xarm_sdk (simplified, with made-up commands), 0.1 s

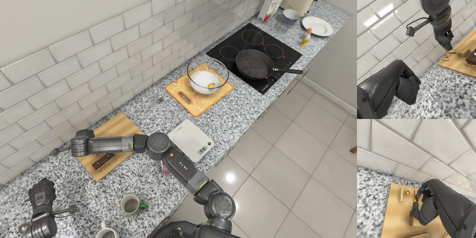R 683 -336 61, 0 0 -100, 63 -78 0, 3, tips 18 33 106, 19 59 108, 6 43 67, -10 40 60, -21 39 54. L 700 -115 100, 34 -37 -87, -59 63 -50, 0, tips 21 -44 80, 17 -47 124, 6 -44 75, -10 -40 66, -22 -38 60. Base. Camera 211 -42 1046, 8 -52 -85, -95 -30 10
right.set_servo_cartesian([683.2, -336.2, 60.7, 179.9, -0.1, 38.7])
right.set_gripper_position(24)
right.move_thumb(18.2, 33.4, 106.2)
right.move_index(19.0, 59.0, 108.0)
right.move_middle(6.2, 43.2, 67.3)
right.move_ring(-9.6, 40.1, 59.6)
right.move_little(-20.9, 39.0, 54.1)
left.set_servo_cartesian([699.9, -114.5, 100.4, -149.9, -0.2, -136.8])
left.set_gripper_position(0)
left.move_thumb(21.5, -44.0, 80.5)
left.move_index(17.3, -46.9, 124.2)
left.move_middle(5.7, -44.0, 74.8)
left.move_ring(-10.1, -40.3, 65.9)
left.move_little(-22.0, -38.4, 60.1)
base.move(0.0, 0.0, 0.0)

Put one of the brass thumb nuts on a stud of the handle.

right.set_servo_cartesian([665.9, -325.5, 68.7, 180.0, -0.1, 47.6])
right.set_gripper_position(0)
right.move_thumb(18.3, 42.4, 101.8)
right.move_index(20.3, 50.7, 103.3)
right.move_middle(6.2, 43.2, 64.8)
right.move_ring(-9.6, 40.7, 57.9)
right.move_little(-20.8, 40.0, 52.5)
left.set_servo_cartesian([699.9, -114.9, 100.3, -150.0, -0.2, -136.8])
left.move_thumb(21.4, -44.1, 80.5)
left.move_index(17.0, -47.6, 124.4)
left.move_middle(5.7, -44.0, 74.7)
left.move_ring(-10.2, -40.3, 66.6)
left.move_little(-21.9, -38.4, 60.0)
